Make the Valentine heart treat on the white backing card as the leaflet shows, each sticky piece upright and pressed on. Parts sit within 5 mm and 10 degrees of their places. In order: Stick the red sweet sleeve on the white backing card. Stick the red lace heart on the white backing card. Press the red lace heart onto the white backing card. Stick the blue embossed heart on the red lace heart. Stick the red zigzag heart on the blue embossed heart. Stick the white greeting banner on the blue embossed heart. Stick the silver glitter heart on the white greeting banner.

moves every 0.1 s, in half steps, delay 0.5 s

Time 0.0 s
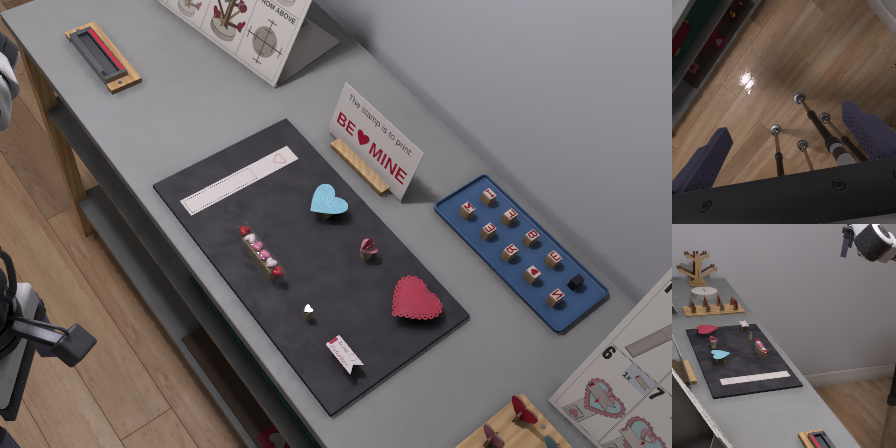C555 R445680314511599490501490401110e412651402

hold
R504500501500496500500
R511500506500492497496
R522500511502484494500
R531500518503474492497
R539502524502468491500
R544504528503464490497
R545506530504462491500
R545506533506462489497e488480496
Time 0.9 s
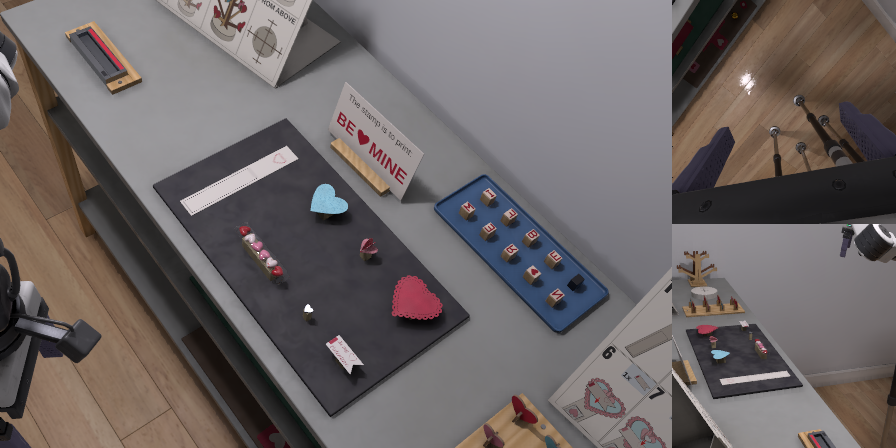C555 R446680315513599491505490401106e411650402

R544506535507464490500e490480497
R543508536507464490497e492480494
R541512538507462490500
R539514541507462490497
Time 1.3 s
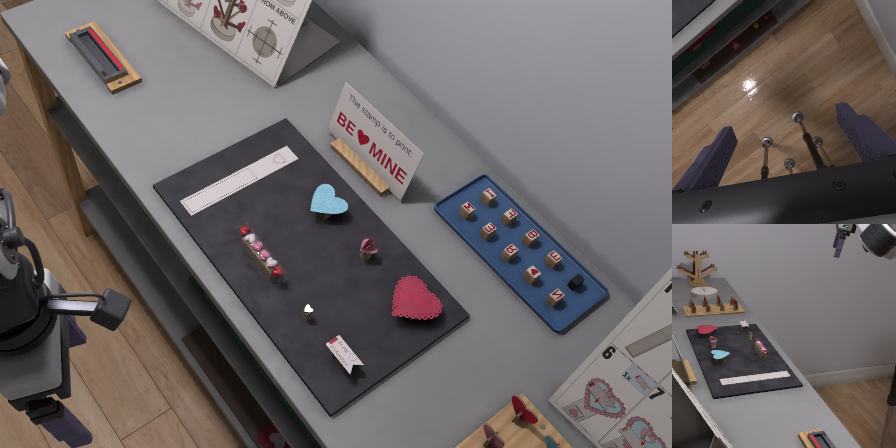C555 R455681320521598497528491405100e408647402

R538514543509464492500
R537516545510464493497e517506497
R536518546509462494500e526520499
R536522546509462494497e519506494
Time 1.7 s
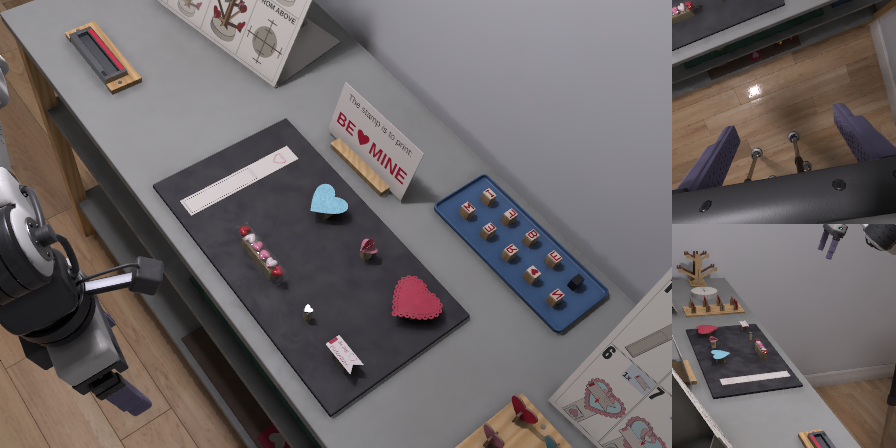C555 R464683328527596508553492415094e405642401

R532522548511464496500e512492491
R530524547511464496497
R530526550511462496500
R530528554512462497497
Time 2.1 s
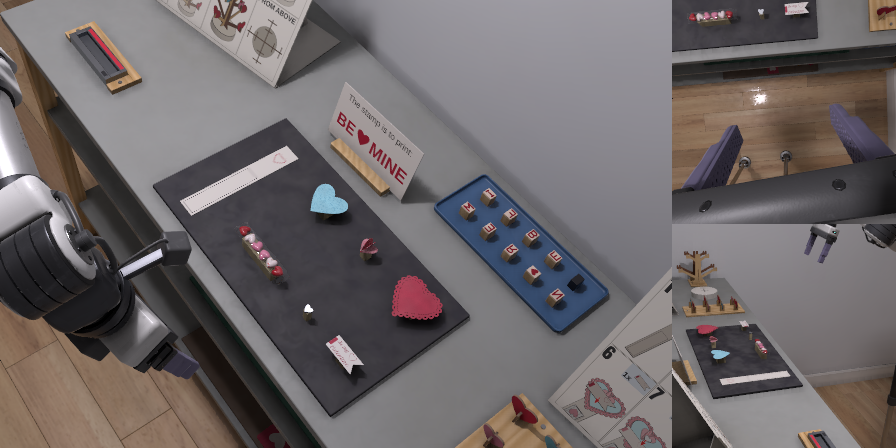C555 R472686337528594522574494433088e406640400

R527530555512464497500
R524532555511464498497
R521536555511464498500
R521538555512464501496
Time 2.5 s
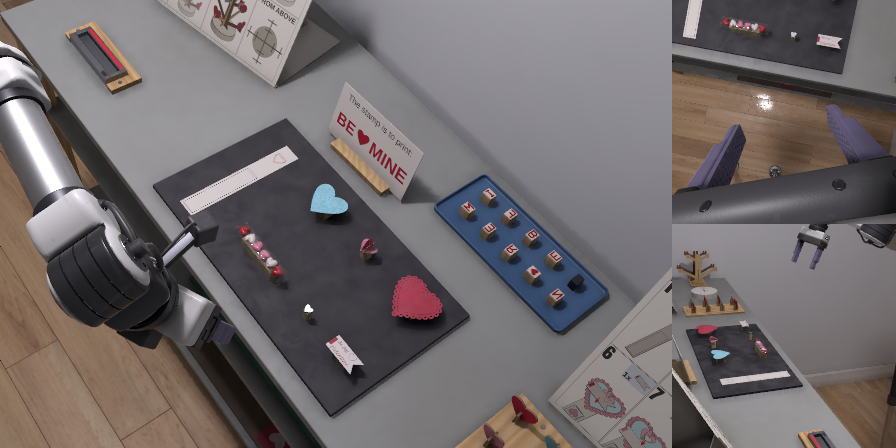C555 R479691348523591535589495455082e409640399

R520540557512464501500
R519542559512462501500
R516544559512462501500
R513546560510464503494
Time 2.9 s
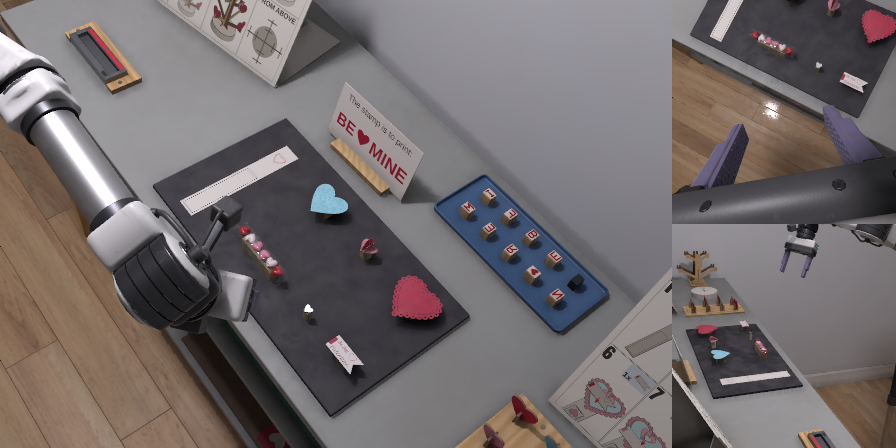C555 R485698360513587548598496481076e413639396

R512548561510464503500
R512550561511464506497
R510554560511464506500
R506556562511464506500e532528484
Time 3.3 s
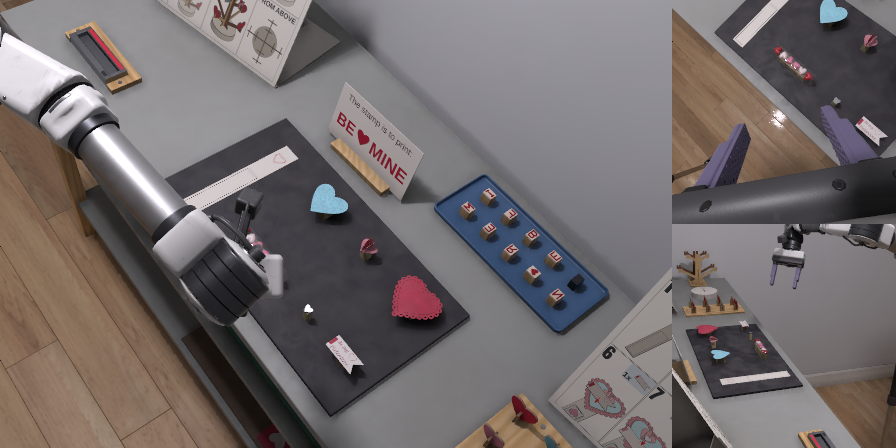C555 R489706373497583556600498509072e419642394

R504554558508466506500e530526483
R504550552506468505497e529530484
R502542541505476504500e524528488
R501528528505484504500e517522490
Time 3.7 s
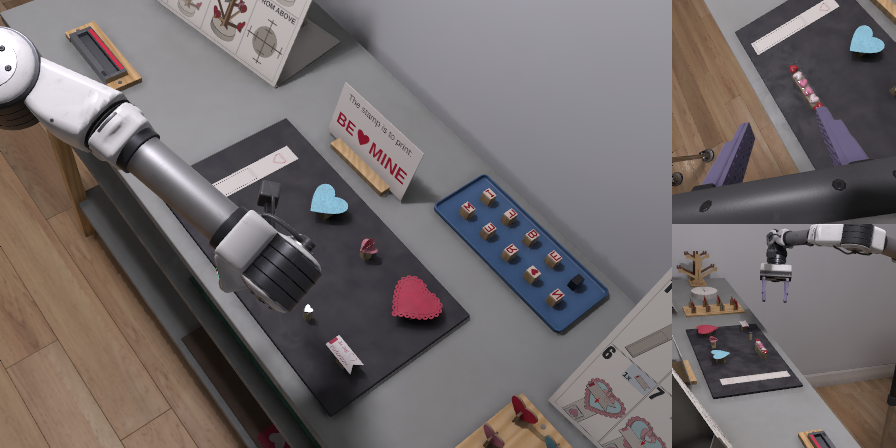C555 R491717386479578559594499535063e425649392

R501512516e508512496
Re503504500
R500502500501500498500
hold
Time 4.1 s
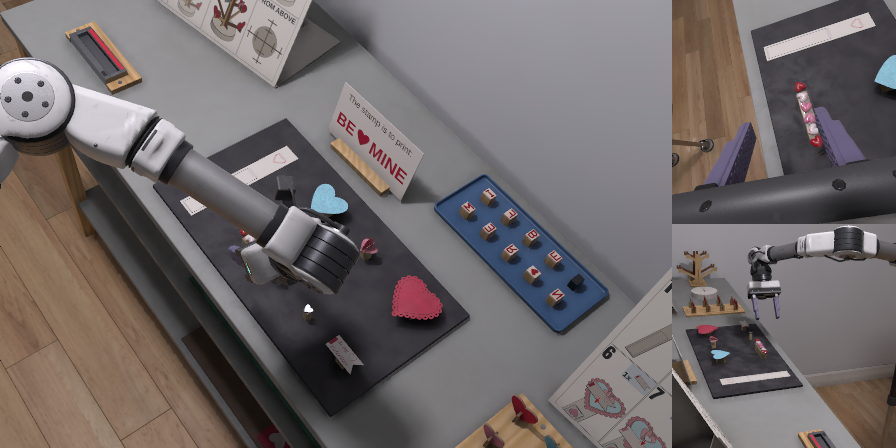C555 R492728398461573556582500557060e432656389

R500500500
hold
hold
R500506513500500500492
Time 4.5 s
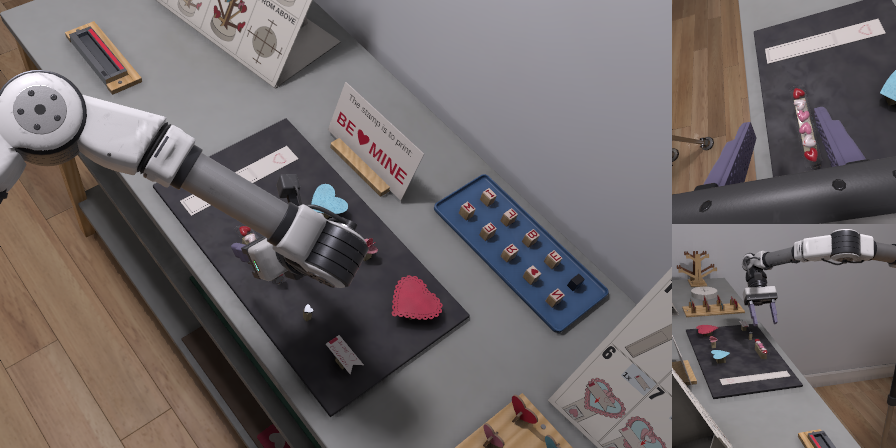C555 R492731401457572555579500561060e434659388

R503518527498500499476
R501538538
R501554538
R501562526
R502560507
R500544500
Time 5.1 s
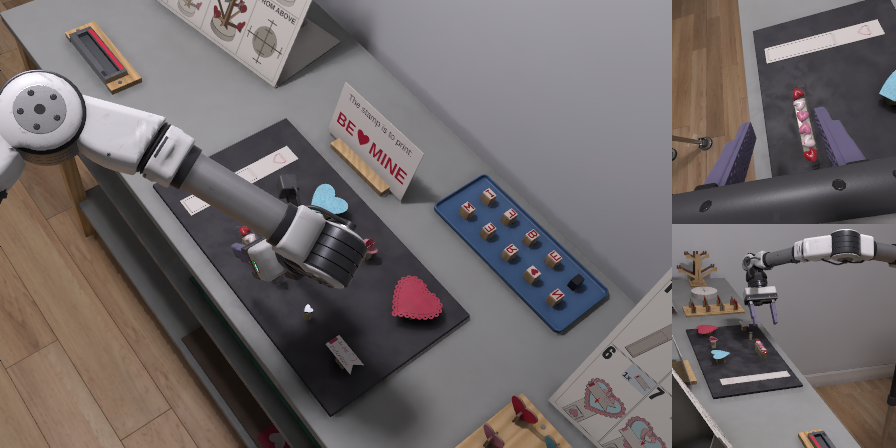C555 R492731401457572555579500561060e434659388

R500526500
R500510500
hold
hold
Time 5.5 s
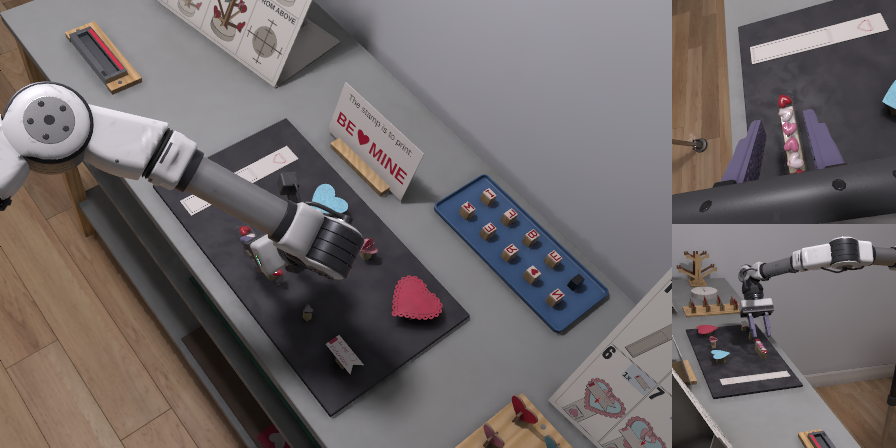C555 R493741409457572555579500561036e435666389

R500500500499500502484
hold
hold
hold
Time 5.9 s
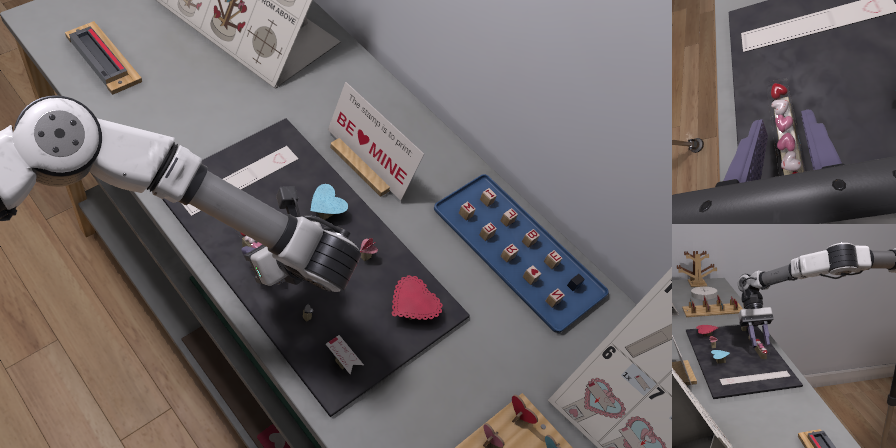C555 R492748409458572555579500561036e436670389

hold
hold
hold
hold
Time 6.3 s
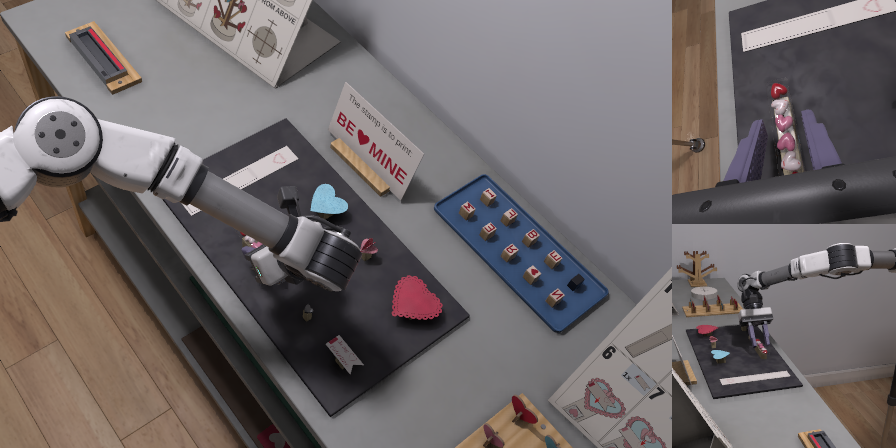C555 R493748409457572554579501561036e436670389

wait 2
R500486500500504500500
R499472502500508500500
R497466508500516497500
R493472512498526499500
R490478520500534500500
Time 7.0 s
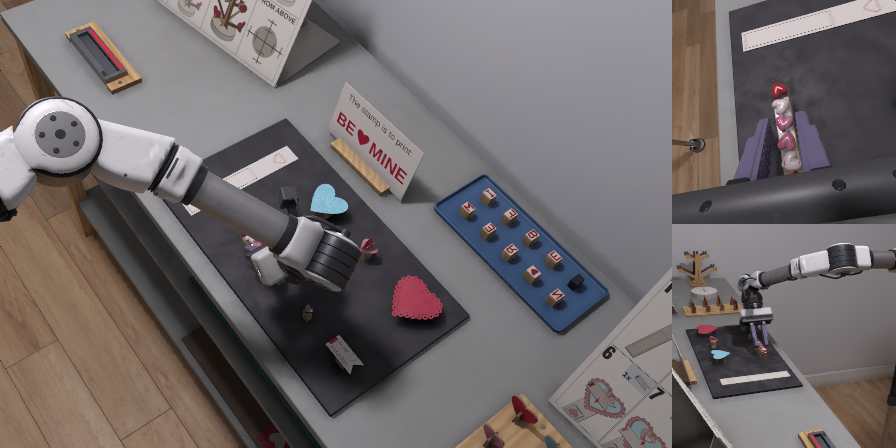C555 R493748409457572554579501561024e436670389

R487484525500538500500
R484490528500538500500
R483496530500538500500
R483498530500538500500
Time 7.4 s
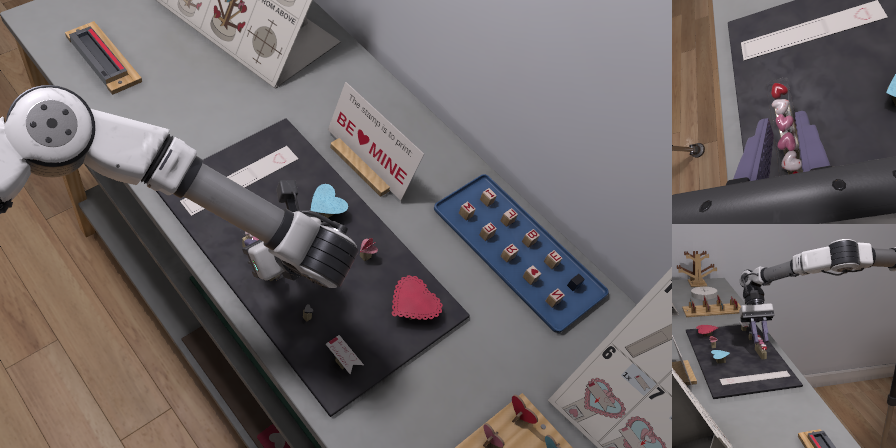C555 R492744409461572557583500556024e433665390

R481500529498538499500e438484534
R481500529498538499500e433498537
R483502530500538497500e431494533
R484502528501538498500e434494528
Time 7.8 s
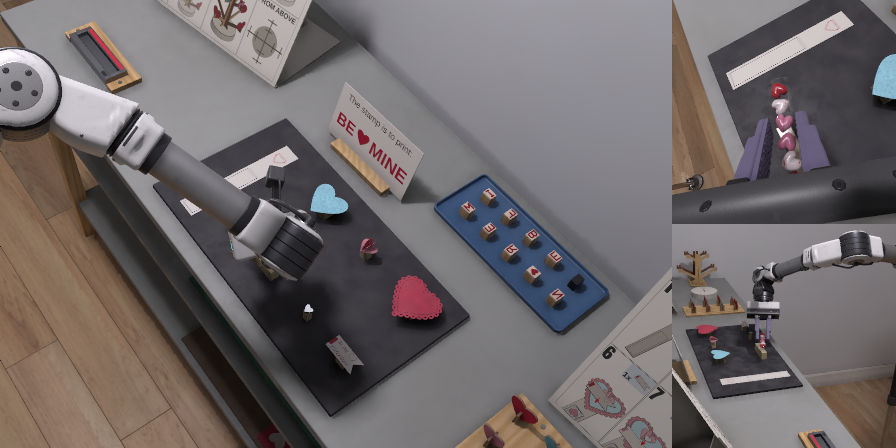C555 R490740414478572565595500532024e424657396

R484502528500538500500e427508531
R484504528500538500500e424510529
R484508528498538499500e429496519
R485506527500538497500
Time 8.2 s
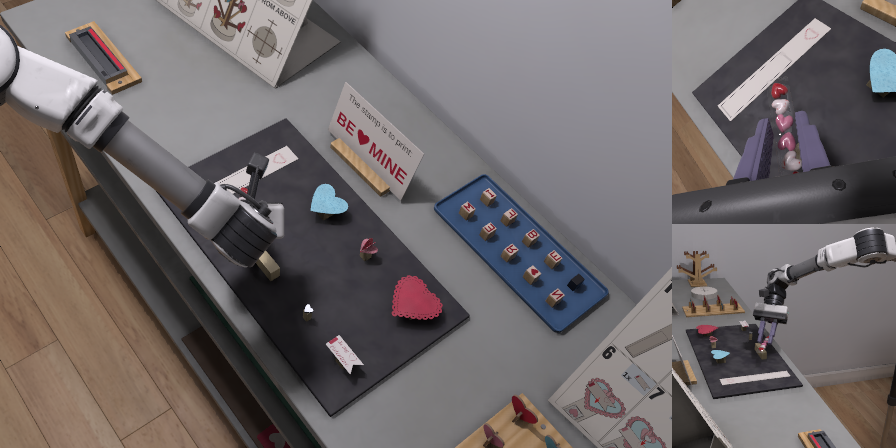C555 R486740420497573569600500504024e412654403

R484508525501538498500
R483512527500538500500
R484514525498538499500e422520515
R485514527500538497500e423526513
